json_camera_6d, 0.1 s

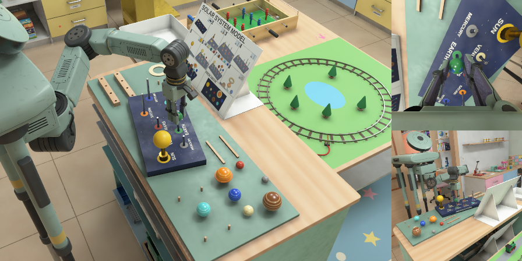R -61 -54 1387, 1 72 69, -69 50 -52, 31. Base. Camera 1029, 0 -73 -69
{"arm": {"position": [-0.061, -0.054, 1.387], "rotation": [0.719, 0.476, -0.507, -0.695, 0.500, -0.517], "gripper": 0.031}, "base": [0.000, 0.000, 0.000]}

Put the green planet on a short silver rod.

{"arm": {"position": [-0.060, -0.050, 1.390], "rotation": [0.719, 0.475, -0.507, -0.695, 0.500, -0.517], "gripper": 0.000}, "base": [0.000, 0.000, 0.000]}
